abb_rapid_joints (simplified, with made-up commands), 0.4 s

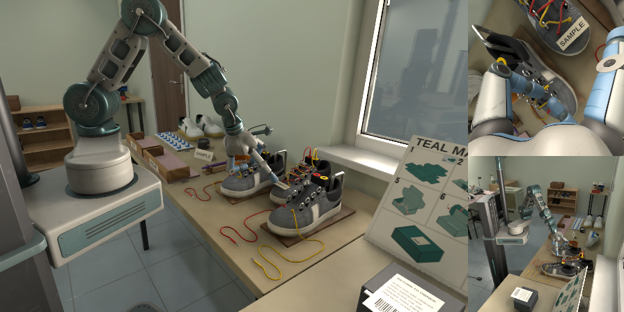R joints -59 111 29 116 -15 14 155, 484 -151 98, 40 -11 -91, -85 33 -42, 14, tips 0 -17 127, 124 0 138, 0 17 127, -123 0 138. Torso joints 586. Base. Camera -229 -583 456, 77 54 -35, 58 -82 0
MoveAbsJ [-59.1,110.6,29.5,115.7,-14.6,13.8,155.3], v10, fine, tool0;
g_MoveTo 14.3;
Set_thumb [0.0,-16.7,127.2];
Set_index [123.6,0.0,138.3];
Set_middle [0.0,16.6,127.4];
Set_ring [-123.5,0.0,138.5];
Set_torso [586.0];
Set_base [0.0,0.0,0.0];

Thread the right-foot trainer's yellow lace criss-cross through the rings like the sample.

MoveAbsJ [-58.3,108.5,33.1,114.2,-12.1,10.8,155.0], v60, fine, tool0;
g_MoveTo 13.7;
Set_thumb [0.0,-16.3,127.3];
Set_index [123.4,0.0,138.6];
Set_middle [0.0,16.6,127.6];
Set_ring [-123.8,0.0,138.2];
